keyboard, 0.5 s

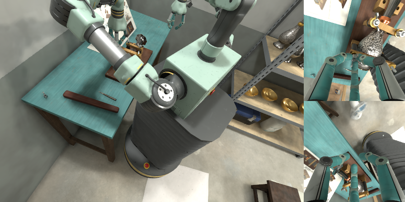R 231 491 912, 0 100 0, 10 0 -100, 28, tips 0 -22 147, 19 11 147, -19 11 147. L -94 534 715, 0 100 0, 87 0 50, 10, tips 0 13 145, 12 -7 146, -12 -5 146. Base. Camera 1522, 15 83 54, 98 -18 0

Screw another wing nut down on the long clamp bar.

L> e59 x10
